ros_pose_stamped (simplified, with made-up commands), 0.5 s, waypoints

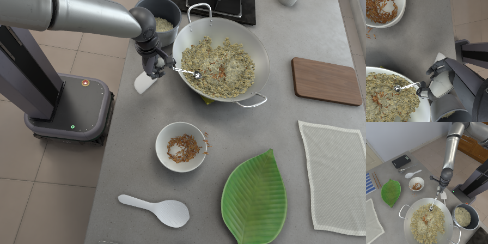R 558 -151 113, 71 35 -61, -55 -27 -79, 12, tips 14 22 91, 14 57 92, 5 37 62, -8 34 55. Camera 548 -543 682, 11 37 -92, 98 9 15
pose: {position: {x: 0.5582, y: -0.1506, z: 0.1131}, orientation: {x: -0.761, y: 0.475, z: -0.235, w: 0.374}}
gripper: {position: 0.0125}
thumb: {thumb_x: 0.0140, thumb_y: 0.0217, thumb_z: 0.0908}
index: {index_x: 0.0143, index_y: 0.0569, index_z: 0.0921}
middle: {middle_x: 0.0050, middle_y: 0.0366, middle_z: 0.0622}
ring: {ring_x: -0.0084, ring_y: 0.0336, ring_z: 0.0551}

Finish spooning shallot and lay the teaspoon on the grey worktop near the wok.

pose: {position: {x: 0.5635, y: -0.1457, z: 0.1123}, orientation: {x: -0.741, y: 0.512, z: -0.219, w: 0.374}}
gripper: {position: 0.0090}
thumb: {thumb_x: 0.0140, thumb_y: 0.0247, thumb_z: 0.0898}
index: {index_x: 0.0143, index_y: 0.0539, index_z: 0.0911}
middle: {middle_x: 0.0060, middle_y: 0.0366, middle_z: 0.0622}
ring: {ring_x: -0.0084, ring_y: 0.0336, ring_z: 0.0561}
